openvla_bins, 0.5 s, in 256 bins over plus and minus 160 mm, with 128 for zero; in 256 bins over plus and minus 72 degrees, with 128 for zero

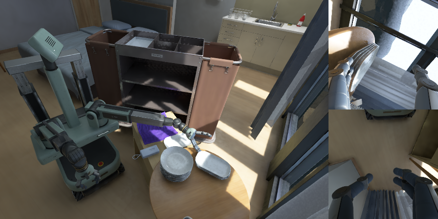R -411 414 923, 2 81 59, 76 -39 52, 45, tips 0 -32 145, 12 30 147, -12 30 147. L 277 235 1143, 74 54 -40, 38 -83 -41, 126, tips 0 75 145, 12 -75 146, -12 -76 146. Camera 1594, 6 -76 -64

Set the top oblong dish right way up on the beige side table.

128 128 128 128 128 128 90 128 128 128 128 128 128 128 128 128 151 144 110 122 129 118 254 128 128 128 128 128 128 128 130 128
